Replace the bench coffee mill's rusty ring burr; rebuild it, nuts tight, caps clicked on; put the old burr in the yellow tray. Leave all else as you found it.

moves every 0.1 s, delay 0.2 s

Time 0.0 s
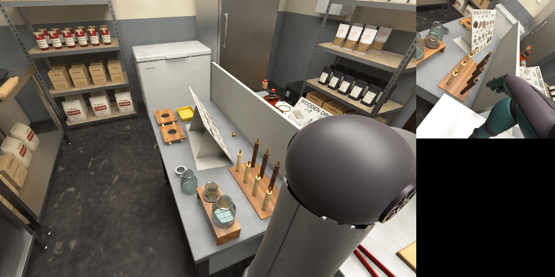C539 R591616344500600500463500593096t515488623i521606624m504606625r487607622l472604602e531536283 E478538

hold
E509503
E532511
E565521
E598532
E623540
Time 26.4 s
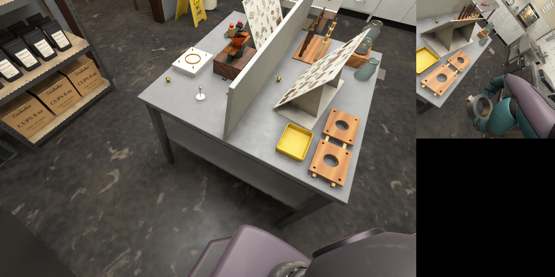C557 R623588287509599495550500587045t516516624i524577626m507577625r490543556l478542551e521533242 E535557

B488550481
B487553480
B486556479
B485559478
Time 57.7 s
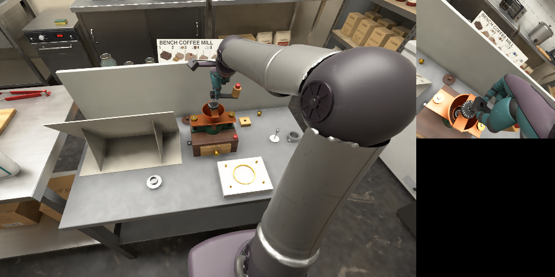C550 R506614398500600500482500598010t515529624i515563625m507545562r490543556l478541551e537534290 E491550

R526500509500500499500
R543503515500500498500
R554508519501500497500
R559516521501500497500
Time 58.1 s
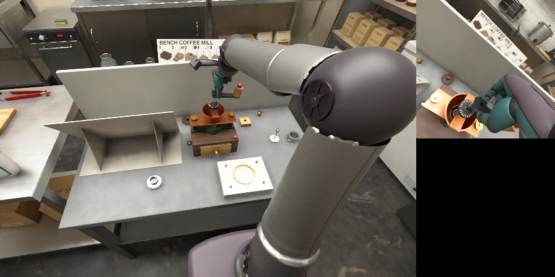C550 R511614400501600500482500598010t515529624i515563625m507545562r490543556l478541551e539535292 E491550

R560523521501501496500
R557532520501501496500
R554539519
R551543518501500497500
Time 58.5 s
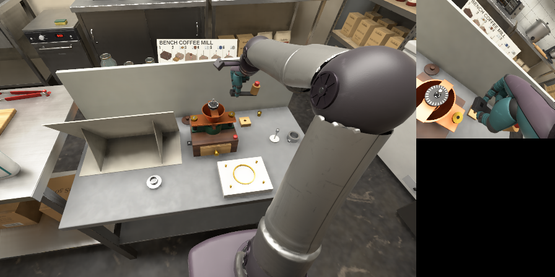C550 R528618407504600501483500598010t515529624i515563625m507545562r490543556l478541551e544537297 E491550

R550544517501500497500
R549544517502501496500
R549544517502501496500
R549545517501501496500
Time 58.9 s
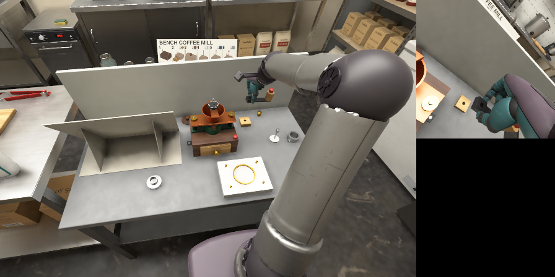C550 R548634414508600501483500599010t515529624i515563625m507545562r490543556l478541551e554545308 E491550

R549545517501501497500
R549545517501500497500
R548545517501500497500
R547546517501500496500
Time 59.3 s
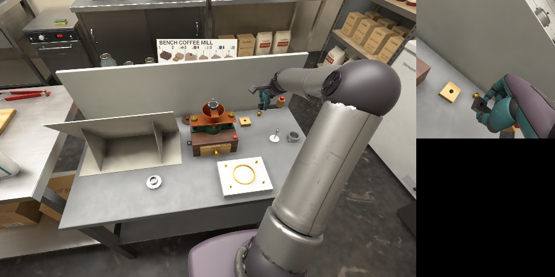C550 R565650421512599502484500599010t515529624i515563625m507545562r490543556l478541551e563555318 E491550

R543548516
R533547511502501497500
R520543506
R509533502
